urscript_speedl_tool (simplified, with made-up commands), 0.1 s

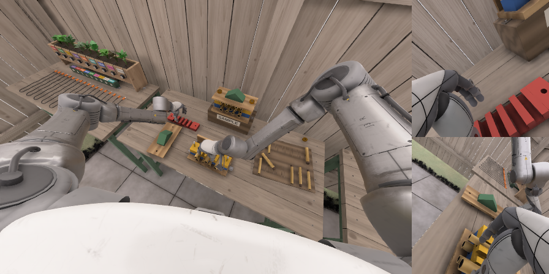R 1 659 315, -2 100 4, -84 -4 54, 37, tips 13 15 137, 16 91 138, 7 47 80, -11 43 71. L -173 711 644, 2 100 3, -46 4 -89, 68, tips 12 -9 134, 25 -94 135, 7 -93 135, -11 -43 72. Base. Camera 771, 0 83 55, 100 0 0

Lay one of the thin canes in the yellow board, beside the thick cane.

right: speedl(in_tool([0.000, 0.000, 0.000, 0.00, 0.00, 0.00]), a=5)
right: rq_move(76)
right: set_thumb([-0.006, -0.025, -0.003])
right: set_index([-0.004, 0.020, -0.006])
right: set_middle([0.000, 0.000, 0.000])
right: set_ring([0.000, 0.000, 0.000])
left: speedl(in_tool([0.000, 0.000, 0.000, 0.00, 0.00, 0.00]), a=5)
left: rq_move(87)
left: set_thumb([0.000, 0.000, 0.000])
left: set_index([0.000, 0.000, 0.000])
left: set_middle([0.000, 0.000, 0.000])
left: set_ring([0.000, 0.000, 0.000])
set_base([0.000, 0.000, 0.00])
